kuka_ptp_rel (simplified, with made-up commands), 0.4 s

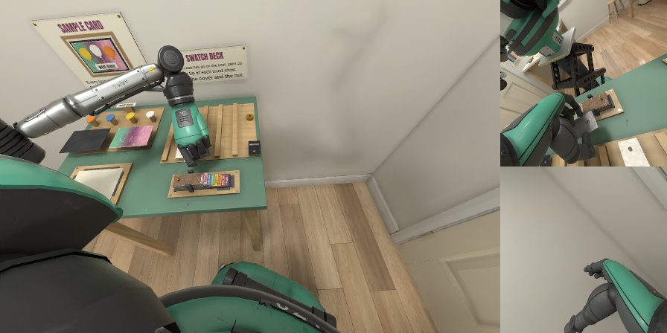R joints 52 40 -12 141 27 -73 118, 502 -129 1256, 63 78 -4, 78 -62 11, 96, tips 15 -12 123, 21 106 124, 4 106 125, -13 107 122, -28 104 102. L joints 50 71 -44 107 -70 106 73, 357 310 862, 0 3 -100, 79 61 2, 19, tips 17 -23 106, 17 -70 107, 6 -44 64, -10 -43 57, -22 -41 52. Torso joints 208. Base. Head 23 47. Camera 144 31 1245, 50 26 -82, 38 -92 -6

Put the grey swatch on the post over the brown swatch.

R: PTP_REL {A1 0.02, A2 -0.02, A3 -0.05, A4 -0.06, A5 -0.03, A6 0.03, A7 -0.01}
L: PTP_REL {A1 -3.10, A2 4.87, A3 -0.46, A4 10.39, A5 0.36, A6 -0.92, A7 -3.22}
L: GRIP(3.7)
